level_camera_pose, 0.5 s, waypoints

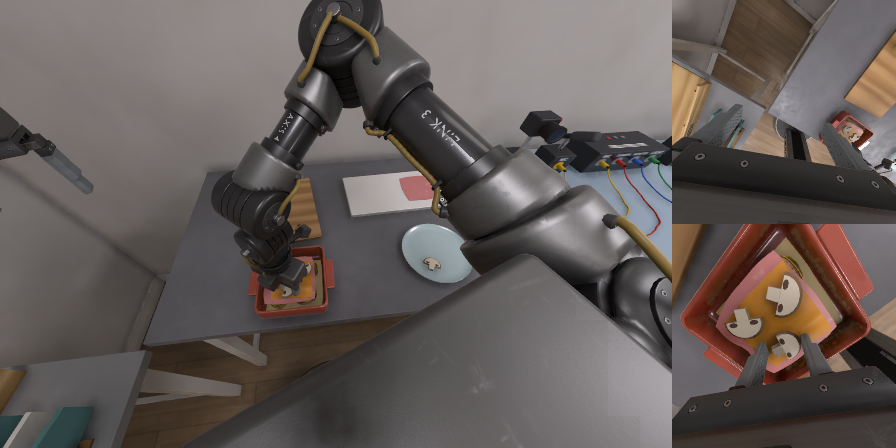R -120 515 218, 0 100 0, 91 0 -41, 46. L -470 249 253, 0 100 0, 90 0 44, 110. Base. Head -26 52. Camera 571, 0 78 62, 100 0 0
R470629305500600500591500459046 L383562313500600500590500544110 B500500500 E500500

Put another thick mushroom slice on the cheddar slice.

R485616317500600500591500459046
